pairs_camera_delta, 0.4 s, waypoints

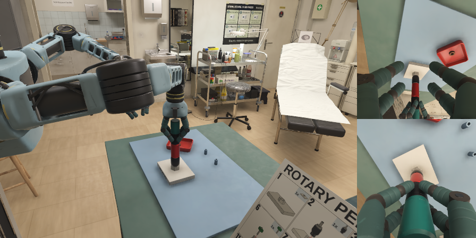R -12 59 789, -1 91 41, 100 1 1, 6, tips 18 -11 131, 19 11 130, -19 13 131, -19 -12 130. L -167 -24 949, 32 95 2, 75 -27 61, 36, tips 19 26 131, 19 -26 131, -19 -26 131, -19 26 131. Base. Camera 1407, 2 -91 -41

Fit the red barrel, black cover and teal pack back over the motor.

R: position x=+0 y=+0 z=+0 rotation rx=-0.5 ry=+51.5 rz=+23.2 grip=-6 thumb thumb_x=+0 thumb_y=+3 thumb_z=-1 index index_x=+1 index_y=-4 index_z=-1 middle middle_x=+1 middle_y=-6 middle_z=-2 ring ring_x=+1 ring_y=+5 ring_z=-2 | L: position x=+0 y=+0 z=+0 grip=+1 index index_x=+0 index_y=+0 index_z=+0 middle middle_x=+0 middle_y=+0 middle_z=+0 ring ring_x=+0 ring_y=+0 ring_z=+0 | base forward=+0 left=+0 turn_left=+0.0
